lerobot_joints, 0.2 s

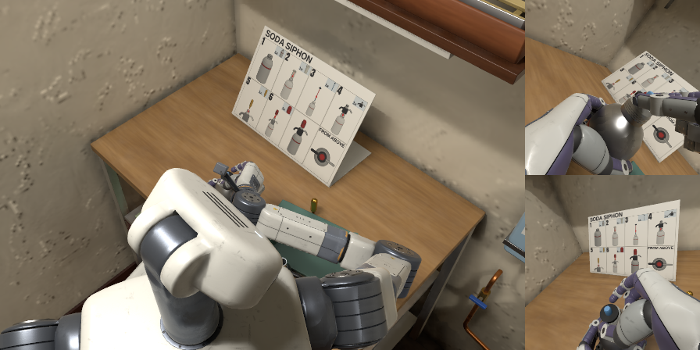R joints 35 32 -59 113 -10 -77 132, 599 -99 194, 62 47 -63, 63 -77 4, 20, tips 15 22 124, 15 71 125, 7 45 62, -10 42 56, -22 42 51. L joints 22 7 -45 75 -3 -9 104, 606 -106 105, 25 -93 -26, -97 -26 -1, 71, tips 15 -4 125, 21 -90 125, 4 -91 125, -12 -92 122, -26 -91 108. Torso joints 809. Base. Camera -269 -41 1240, 63 -10 -77, -17 -99 -1
{"right_j1.pos": 35.0, "right_j2.pos": 32.2, "right_j3.pos": -59.0, "right_j4.pos": 112.5, "right_j5.pos": -10.2, "right_j6.pos": -77.1, "right_j7.pos": 131.8, "right_grip.pos": 21, "right_thumb_x.pos": 15.0, "right_thumb_y.pos": 22.3, "right_thumb_z.pos": 124.4, "right_index_x.pos": 15.3, "right_index_y.pos": 70.8, "right_index_z.pos": 125.2, "right_middle_x.pos": 6.7, "right_middle_y.pos": 44.8, "right_middle_z.pos": 62.5, "right_ring_x.pos": -10.2, "right_ring_y.pos": 42.5, "right_ring_z.pos": 56.2, "right_little_x.pos": -22.0, "right_little_y.pos": 42.0, "right_little_z.pos": 51.0, "left_j1.pos": 21.5, "left_j2.pos": 7.1, "left_j3.pos": -44.9, "left_j4.pos": 75.5, "left_j5.pos": -3.1, "left_j6.pos": -9.1, "left_j7.pos": 103.8, "left_grip.pos": 74, "left_thumb_x.pos": 15.5, "left_thumb_y.pos": -4.4, "left_thumb_z.pos": 124.7, "left_index_x.pos": 21.0, "left_index_y.pos": -89.5, "left_index_z.pos": 125.5, "left_middle_x.pos": 3.9, "left_middle_y.pos": -90.5, "left_middle_z.pos": 125.3, "left_ring_x.pos": -12.2, "left_ring_y.pos": -92.3, "left_ring_z.pos": 121.7, "left_little_x.pos": -26.4, "left_little_y.pos": -90.9, "left_little_z.pos": 108.5, "t1.pos": 808.7, "forward.pos": 0.0, "left.pos": 0.0, "turn_left.pos": 0.0}

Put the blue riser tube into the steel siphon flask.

{"right_j1.pos": 34.5, "right_j2.pos": 33.6, "right_j3.pos": -58.0, "right_j4.pos": 115.8, "right_j5.pos": -9.1, "right_j6.pos": -79.5, "right_j7.pos": 131.2, "right_grip.pos": 31, "right_thumb_x.pos": 15.0, "right_thumb_y.pos": 15.7, "right_thumb_z.pos": 124.4, "right_index_x.pos": 15.3, "right_index_y.pos": 76.8, "right_index_z.pos": 125.2, "right_middle_x.pos": 6.7, "right_middle_y.pos": 43.8, "right_middle_z.pos": 68.5, "right_ring_x.pos": -10.2, "right_ring_y.pos": 40.5, "right_ring_z.pos": 62.2, "right_little_x.pos": -22.0, "right_little_y.pos": 41.0, "right_little_z.pos": 54.0, "left_j1.pos": 21.6, "left_j2.pos": 7.2, "left_j3.pos": -45.0, "left_j4.pos": 75.6, "left_j5.pos": -2.9, "left_j6.pos": -9.3, "left_j7.pos": 103.9, "left_grip.pos": 58, "left_thumb_x.pos": 14.4, "left_thumb_y.pos": -29.4, "left_thumb_z.pos": 123.7, "left_index_x.pos": 21.0, "left_index_y.pos": -78.5, "left_index_z.pos": 126.5, "left_middle_x.pos": 3.8, "left_middle_y.pos": -85.4, "left_middle_z.pos": 125.3, "left_ring_x.pos": -12.5, "left_ring_y.pos": -87.3, "left_ring_z.pos": 121.9, "left_little_x.pos": -26.5, "left_little_y.pos": -91.3, "left_little_z.pos": 108.4, "t1.pos": 808.7, "forward.pos": 0.0, "left.pos": 0.0, "turn_left.pos": 0.0}
